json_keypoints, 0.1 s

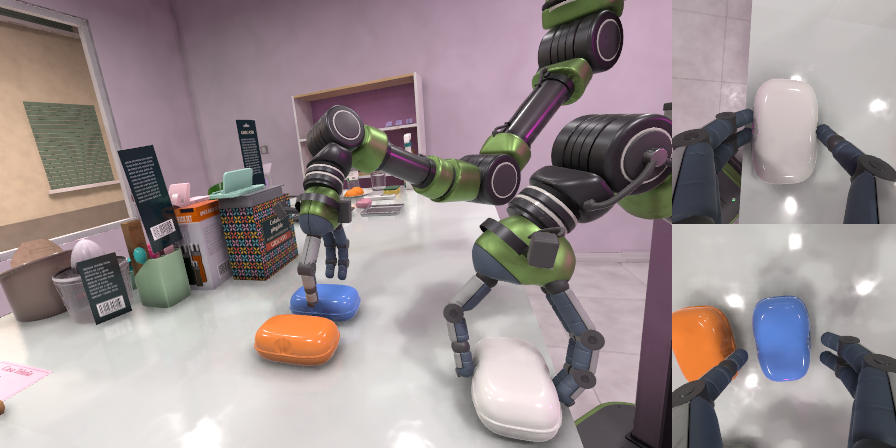R 759 -185 54, 6 -6 -100, -71 -71 0, 80, tips 0 -49 145, 12 48 147, -12 48 147. L 675 87 29, 37 22 -90, 67 -73 10, 67, tips 0 44 145, 12 -40 146, -12 -40 146. Camera 923 284 264, -37 -90 -23, -90 41 -12
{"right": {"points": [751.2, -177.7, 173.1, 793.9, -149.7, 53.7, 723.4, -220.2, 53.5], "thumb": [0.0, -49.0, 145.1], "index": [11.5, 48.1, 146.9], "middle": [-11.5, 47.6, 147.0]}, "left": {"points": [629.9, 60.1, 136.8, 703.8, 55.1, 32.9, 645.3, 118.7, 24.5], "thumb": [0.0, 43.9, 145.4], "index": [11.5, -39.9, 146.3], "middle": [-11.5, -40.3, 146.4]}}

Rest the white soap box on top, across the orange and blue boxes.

{"right": {"points": [724.2, -200.1, 212.6, 768.3, -173.7, 93.2, 694.3, -241.4, 93.0], "thumb": [0.0, -49.7, 145.1], "index": [11.5, 48.5, 146.9], "middle": [-11.5, 48.0, 147.0]}, "left": {"points": [630.0, 60.2, 138.6, 698.8, 60.6, 33.9, 650.3, 113.3, 27.0], "thumb": [0.0, 36.0, 144.9], "index": [11.5, -34.4, 146.3], "middle": [-11.5, -34.9, 146.3]}}
